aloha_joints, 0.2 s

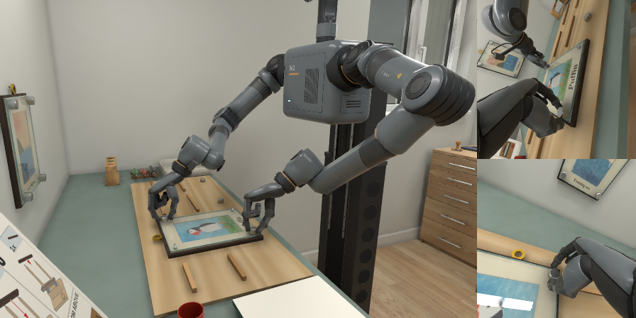R joints 42 25 -69 85 13 -69 96, 600 0 41, 1 18 -98, 95 -29 -4, 10, tips 16 28 123, 25 64 125, 6 45 64, -14 43 56. L joints 33 77 -98 128 -32 -50 77, 390 180 44, 33 24 -91, -76 65 -10, 5, tips 16 -32 123, 25 -63 124, 6 -45 64, -14 -43 56. Torso joints 729. Base. Camera 735 886 425, -38 -89 -23, -92 39 0
[0.581, 1.340, -1.705, 2.231, -0.565, -0.870, 1.347, 0.06, 0.016, -0.032, 0.123, 0.025, -0.063, 0.124, 0.006, -0.045, 0.064, -0.014, -0.043, 0.056, 0.731, 0.443, -1.197, 1.491, 0.228, -1.202, 1.675, 0.11, 0.016, 0.028, 0.123, 0.025, 0.064, 0.125, 0.006, 0.045, 0.064, -0.014, 0.043, 0.056, 0.729, 0.000, 0.000, 0.000]

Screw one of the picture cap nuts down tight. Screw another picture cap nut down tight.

[0.577, 1.338, -1.708, 2.233, -0.562, -0.872, 1.349, 0.00, 0.018, -0.040, 0.120, 0.024, -0.052, 0.121, 0.006, -0.045, 0.064, -0.013, -0.042, 0.056, 0.829, 0.509, -1.317, 1.513, 0.281, -1.072, 1.316, 0.14, 0.015, 0.027, 0.123, 0.025, 0.067, 0.125, 0.006, 0.045, 0.064, -0.013, 0.043, 0.056, 0.729, 0.000, 0.000, 0.000]
